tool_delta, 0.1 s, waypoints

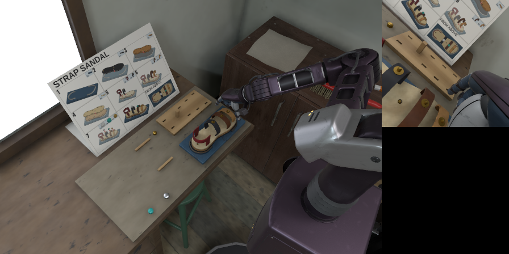R 158 867 697, -1 100 0, -74 0 67, 60, tips 13 -11 103, 13 88 104, 5 36 62, -9 34 53, -17 33 48. Base. Camera 960, 3 81 58, 100 -3 0

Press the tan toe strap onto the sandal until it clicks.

R499500500501499500492t500508501i500491499m500500500r500500502l500500502 B500500500
